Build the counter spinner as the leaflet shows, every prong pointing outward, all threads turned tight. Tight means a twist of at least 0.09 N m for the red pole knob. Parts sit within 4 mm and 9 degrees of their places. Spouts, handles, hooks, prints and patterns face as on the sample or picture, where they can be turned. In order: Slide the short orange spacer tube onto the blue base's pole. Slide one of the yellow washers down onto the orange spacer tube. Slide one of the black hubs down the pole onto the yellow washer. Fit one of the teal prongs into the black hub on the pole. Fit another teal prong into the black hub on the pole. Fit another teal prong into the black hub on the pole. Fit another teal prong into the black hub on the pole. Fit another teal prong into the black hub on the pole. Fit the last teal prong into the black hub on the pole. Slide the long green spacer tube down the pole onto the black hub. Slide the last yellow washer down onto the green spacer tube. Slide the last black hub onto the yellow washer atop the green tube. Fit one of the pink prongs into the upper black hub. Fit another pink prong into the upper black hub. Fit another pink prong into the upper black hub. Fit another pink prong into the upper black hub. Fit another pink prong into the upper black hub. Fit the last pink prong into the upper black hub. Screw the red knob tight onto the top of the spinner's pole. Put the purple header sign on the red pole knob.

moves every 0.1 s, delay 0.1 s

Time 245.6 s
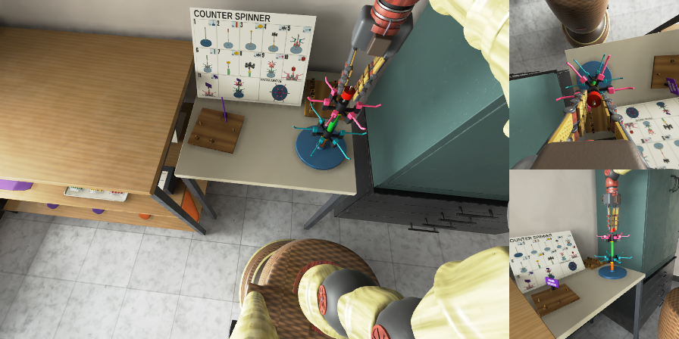C565 R559609358500600499403500523028e551527255

R501503498
R501504499500499501500
R501504499
R501503499500500500500
R501501499
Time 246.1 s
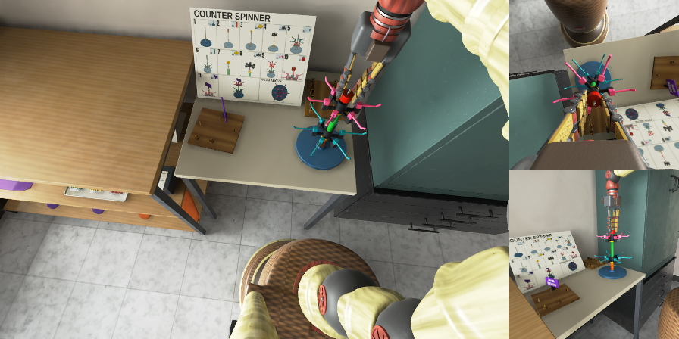C565 R559612358499600499403499522028e551527255

R501501499
hold
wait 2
R501501499500515500500
R501501499500531500500
R501501499500543500500
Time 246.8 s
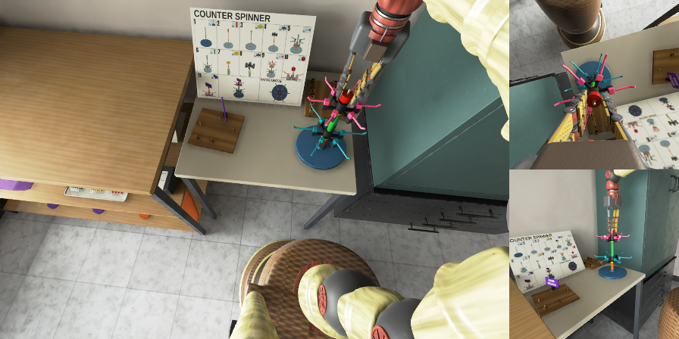C565 R559612358499600500407499537028e551527255

R501501499499550500500
R501501499499552501500
R501501499499553501500
R501501499499553500500
R501501499499553500500
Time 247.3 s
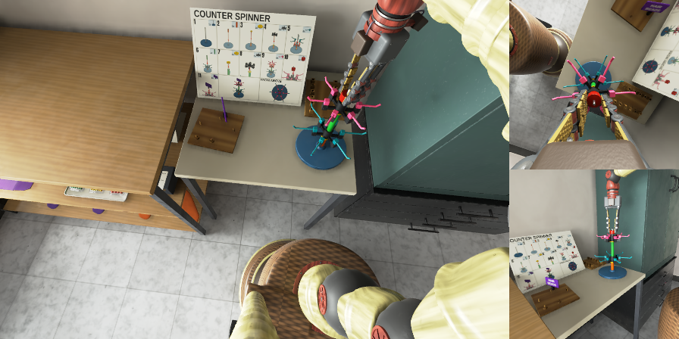C565 R560612358499600500473500596028e551527255

R501501499499553501500
R501501499499553501500
R500501499498553501500
R500501500498553501500
R500500500499553501500
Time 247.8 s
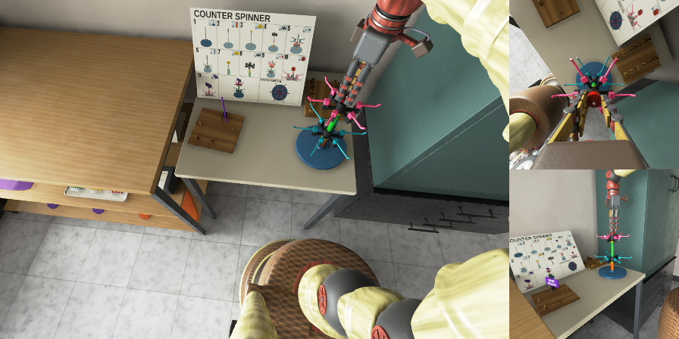C565 R560612358499600500564500577028e551527255

R501500500499553501500
R501500500499553501500
R501500500499553501500
R501500500500553501500
R501500500500553501500
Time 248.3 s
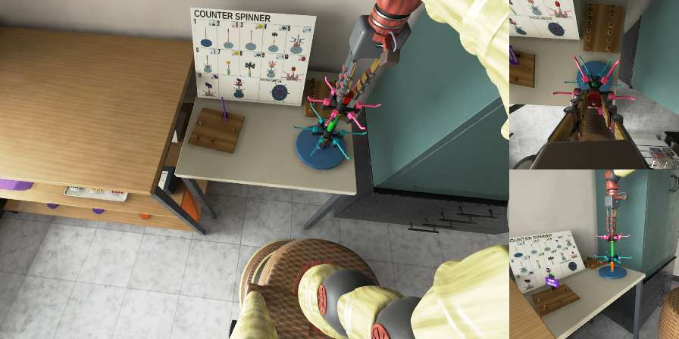C565 R560612358499600499599500490028e551527255

R501500500500553501500
R501500500500553501500
R501500500500553501500
R501500500500553501500e500504501
R501500500500553500500
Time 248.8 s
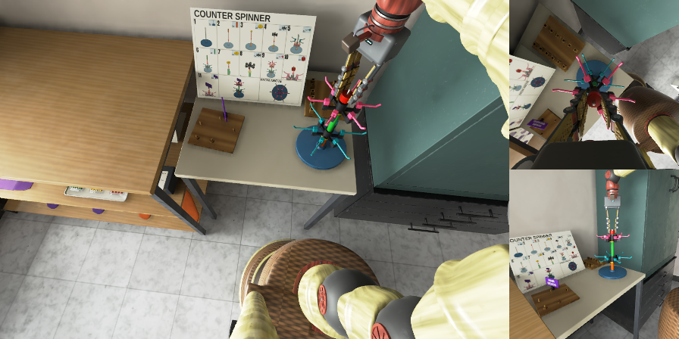C565 R559612358499600499547500412028e551527255

R502500500500553500500
R502499499500553500500
R502499499499553500500
R502499499499553500500
R502499499499553500500
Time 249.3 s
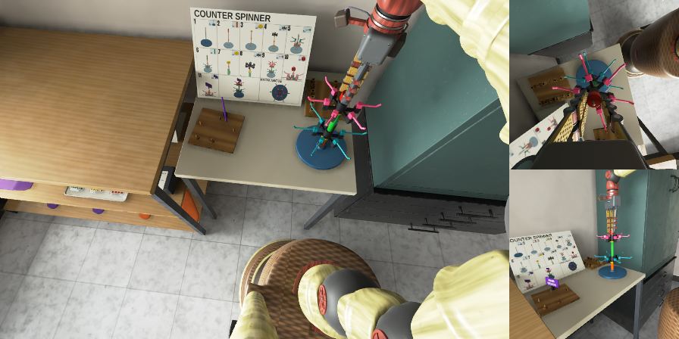C565 R560612358499600500454499411028e551528255

R502499499499553501500
R502499499499552501500
R502499499499547501500
R501499499499538500500
R501499499499523500500
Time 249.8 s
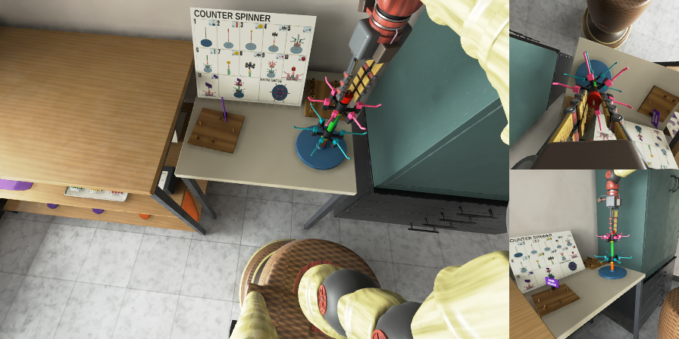C565 R560612358499600500402499482028e551527254

hold
hold
hold
R501499498500500501513
hold
hold
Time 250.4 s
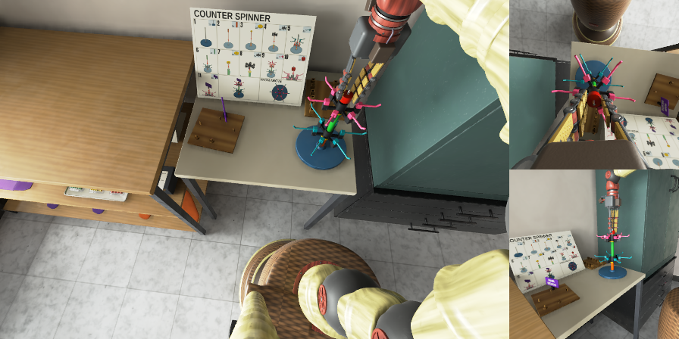C565 R559612358499600500400499495028e551527254

hold
hold
R501498499500500500500
hold
hold
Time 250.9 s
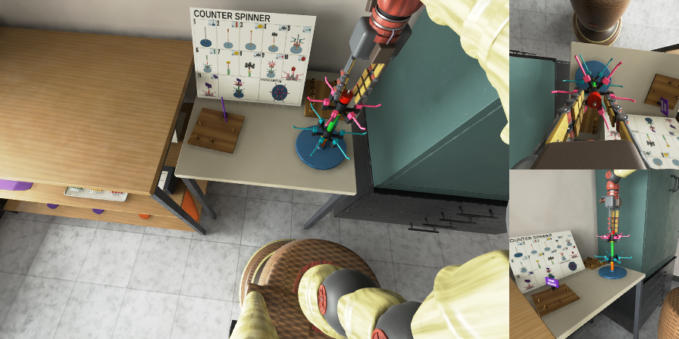C565 R560612358499600500400499495041e551527254

R501498499500491500500
R501498499500476500500
R501499499501461500500
R500499498501451500500
R500498498501446500500
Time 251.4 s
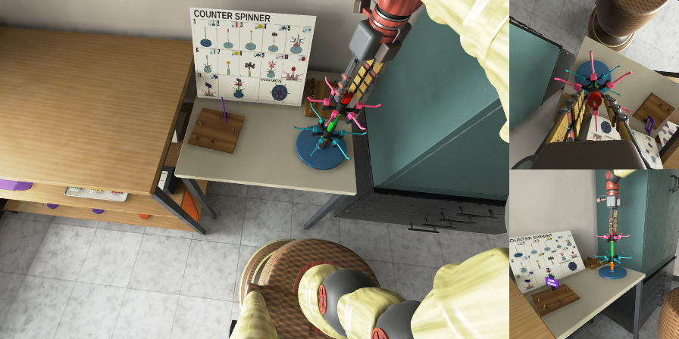C565 R560612358499600500411499455041e551527255

R501498499501444500500
R501498499501444500500
R501498499501444500500
R501498499501444500500
R501499499501445500500
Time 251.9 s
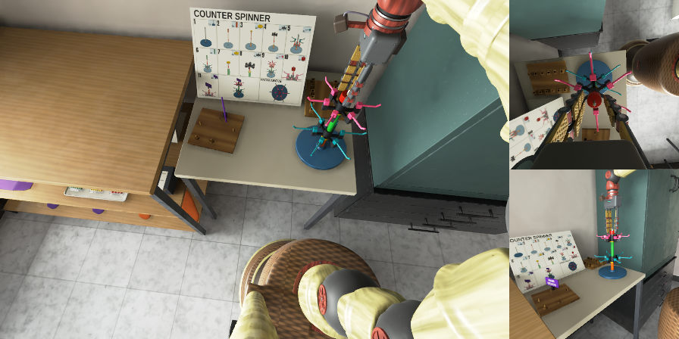C565 R559612358499600500494499400041e551527255

R501499498501445500500
R501499498501444500500
R501498499501444500500
R501498499501444500500
R500498499501444500500
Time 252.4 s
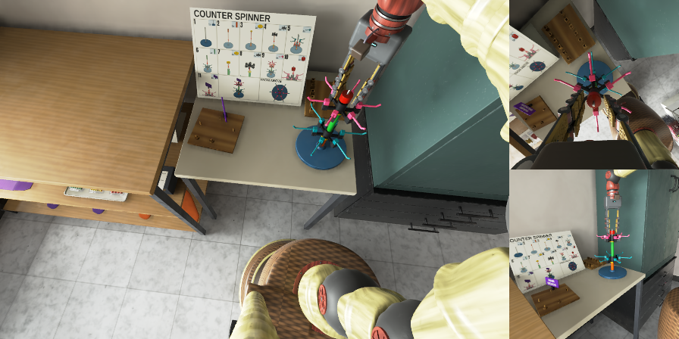C565 R560612358498600499583501444041e551527255

R500498499501444500500
R501498499502444499500
R501499499502444500500
R501499498501444500500
R501498499501444499500
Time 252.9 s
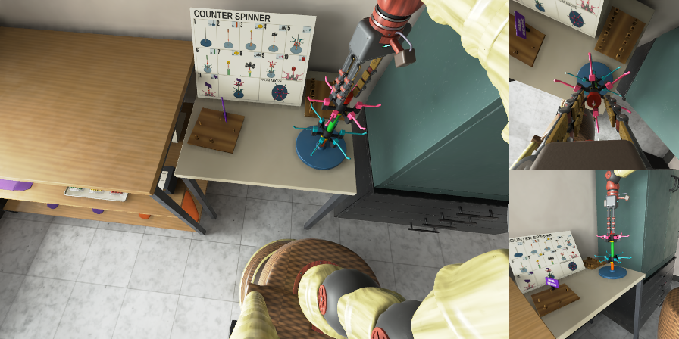C565 R559612358498600500590502543041e551527255

R501498499501444499500
R500498499501445500500
R501499499501445500500
R501499499501444500500
R501498498501444500500
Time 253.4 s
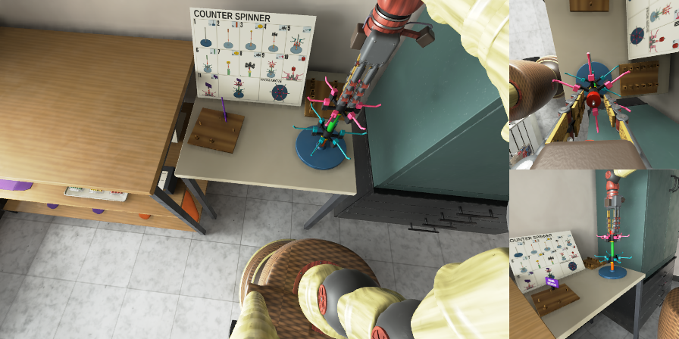C565 R560612358499600500509500600041e551527255

R500498498501444500500
R500498499501444499500
R501499499501444499500
R501498499501448500500
R501498498501455500500
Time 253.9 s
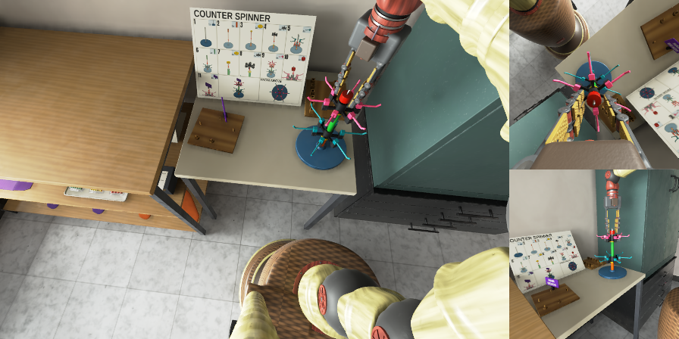C565 R560612358499600499418500558041e551527255

R501498499501468500500
R501499499500485500500
hold
hold
R500498498501500500460
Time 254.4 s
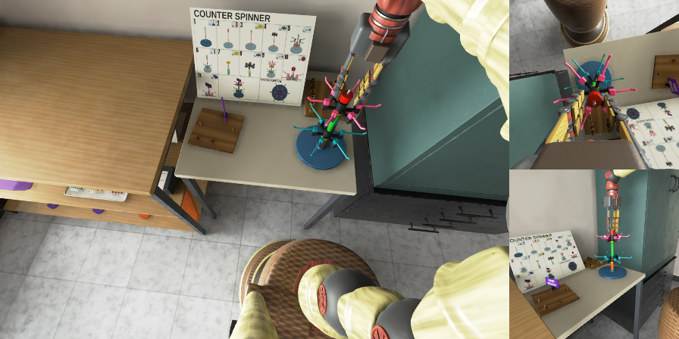C565 R560612358499600499403499523041e551527255

hold
hold
R501499499
hold
hold
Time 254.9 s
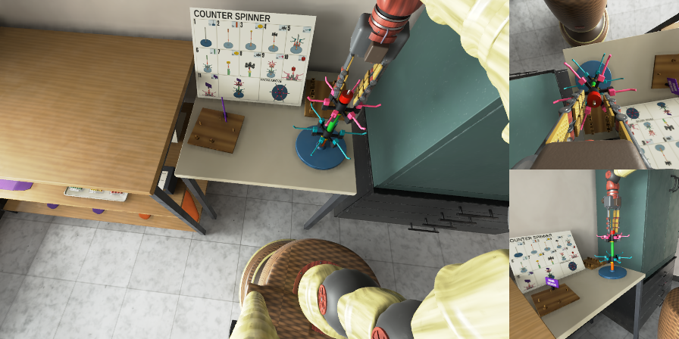C565 R559612358499600500403499523037e551527254

hold
hold
hold
hold
hold
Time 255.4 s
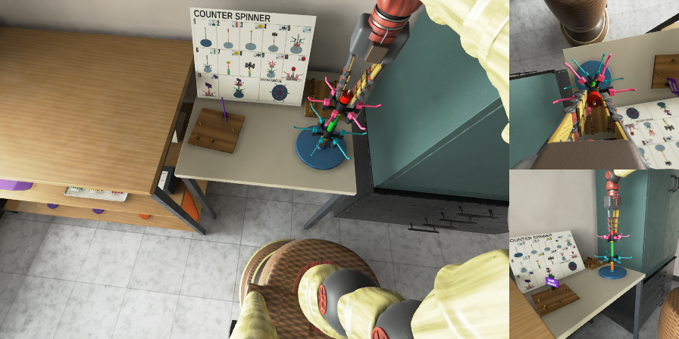C565 R559612358499600500403499523029e551527254

hold
hold
R501498499499516501500
R501498499499534501500
R501498498499546500500
R501498498500552500500
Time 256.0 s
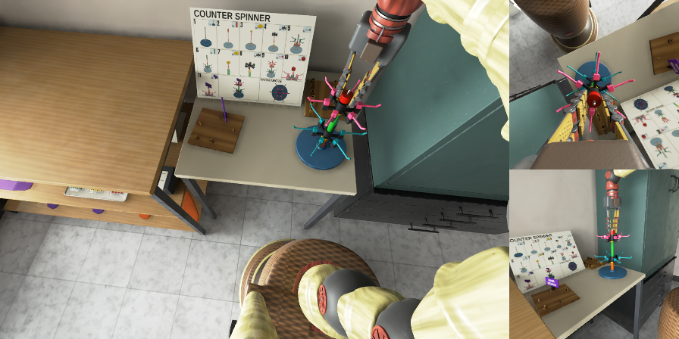C565 R559612358499600500415499553028e551527255

R501498499499555500500
R501498499499556501500
R501498499499556501500
R500498499499556500500
R500498499499556500500
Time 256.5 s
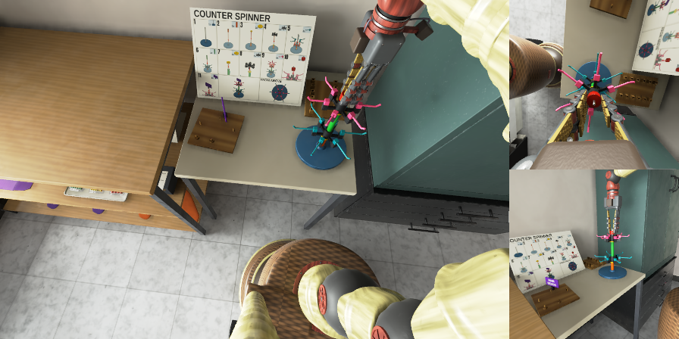C565 R560612358499600500502500600028e551527254

R500498499499556501500
R501499499499556501500
R501499499498556501500
R501499500499556502500
R501499500499555502500
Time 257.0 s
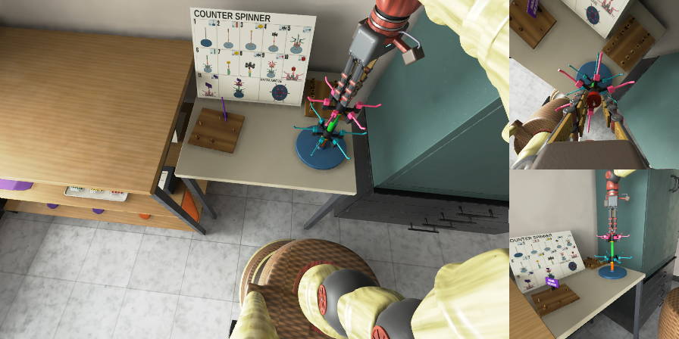C565 R560612358500600500587500549028e551527255

R501499499499555501500
R501499499499556501500
R501499499500556501500
R501499499500556501500
R501499500500556501500e500504503
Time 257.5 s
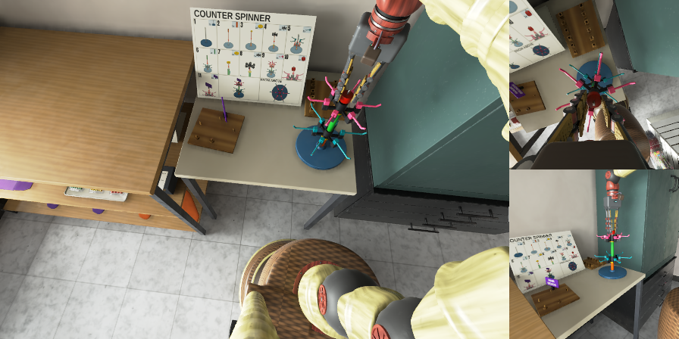C565 R560612358499600500586500450028e551527255

R501499500499556501500
R501499499500556501500
R501499499500556500500
R501499499499556500500
R501499499499556501500
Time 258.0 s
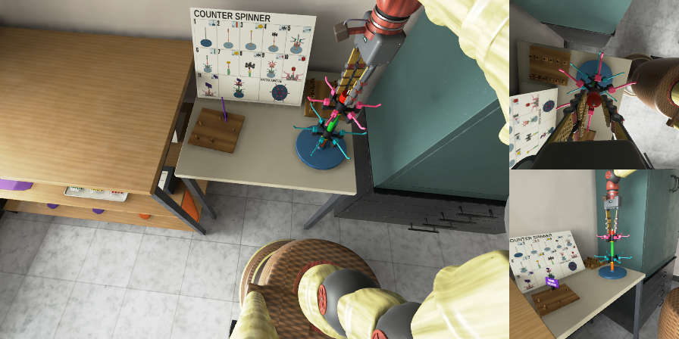C565 R559613358499600500500500400028e551528255

R501499499499556501500
R501499499499556501500
R501499499498556501500
R501499499498555501500
R501499499499549501500
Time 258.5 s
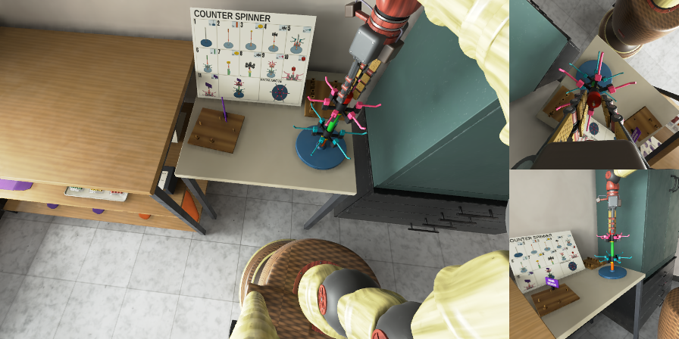C565 R560613358499600500414500450028e551527254

R501499499500540501500
R501499499500523501500
R501499499500508501500
hold
hold
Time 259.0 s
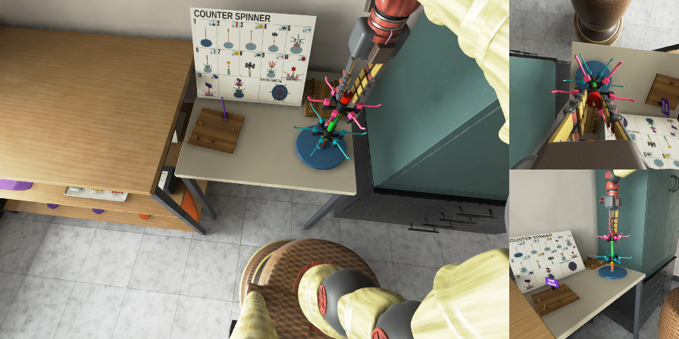C565 R560613358500600500400500495028e551527255

R501499499500500501512
hold
hold
hold
hold
hold
